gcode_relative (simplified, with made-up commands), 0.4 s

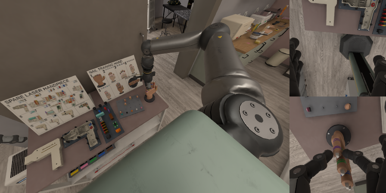R 532 -353 185, 4 -2 -100, 96 -27 4, 16, tips 0 -18 144, 23 78 145, 0 16 146, -23 79 144. L 427 338 391, 0 0 -100, 0 -100 0, 126, tips 0 76 145, 23 -74 147, 0 -74 147, -23 -74 147. Base. Head -35 53. Camera 116 -43 746, 49 -34 -80, -57 -82 0

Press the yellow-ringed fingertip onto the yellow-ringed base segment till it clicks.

T1 G91 G1 X19.4 Y25.4 Z15.4 A0.1 B-0.1 C21.2 S19.7
T1 M100 (thumb) 0.0 -2.5 1.4
T1 M100 (index) 0.0 17.2 -11.3
T1 M100 (middle) 0.0 2.6 1.2
T1 M100 (ring) 0.0 17.4 -11.2
T2 G91 G1 X-0.4 Y-0.2 Z0.2
